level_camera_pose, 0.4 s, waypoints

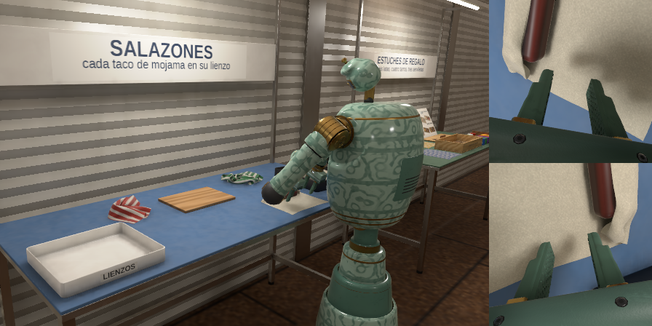R 325 592 1913, -26 93 27, -65 -38 66, 37. L 201 593 1795, -27 92 27, 65 38 -66, 37. Base. Camera 643, 1 24 97, 100 -2 0
R581648728474593527435462566037 L550648699473592527565538434037 B500500500

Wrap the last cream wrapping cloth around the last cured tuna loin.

R593654716500600501430499571037 L561654687499600501570501429037
